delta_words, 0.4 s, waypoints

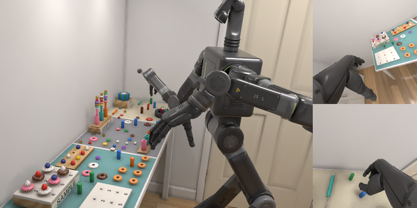R 23 607 1921, -10 96 27, 63 -15 76, 11, tips 15 28 125, 15 65 126, 6 44 74, -10 40 66, -22 39 59. L 76 391 764, 0 100 0, 100 0 8, 96, tips 15 12 123, 21 -106 124, 4 -106 125, -13 -107 122, -28 -104 102. Base. Camera 1503, 2 33 94, 100 -7 0

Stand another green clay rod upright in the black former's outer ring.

R left 16 down 9 away 38 tipnear 4 cw 27 tipleft 7 open 1t500501500i500500500m500501500r500500500l500500500 L away 1 B500500500
